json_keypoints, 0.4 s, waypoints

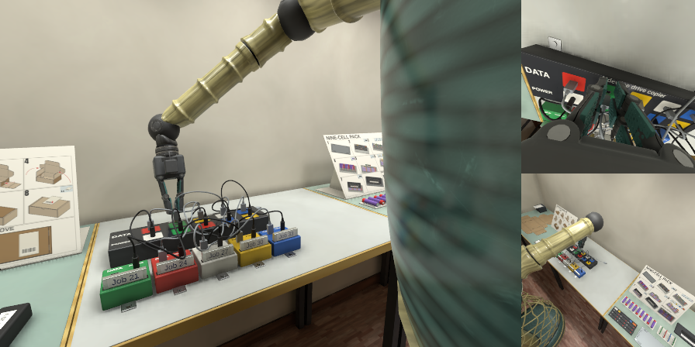R 780 -162 868, -28 11 -95, -35 -94 0, 15. Base. Camera 153 178 1096, 65 -74 -20, -75 -66 -2
{"arm": {"points": [812.9, -174.8, 982.8, 785.7, -145.6, 868.3, 773.6, -178.2, 868.1]}, "base": [0.0, 0.0, 0.000]}

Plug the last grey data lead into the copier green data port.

{"arm": {"points": [812.1, -175.6, 977.6, 782.7, -154.2, 862.8, 775.8, -172.9, 862.9]}, "base": [0.0, 0.0, -0.001]}
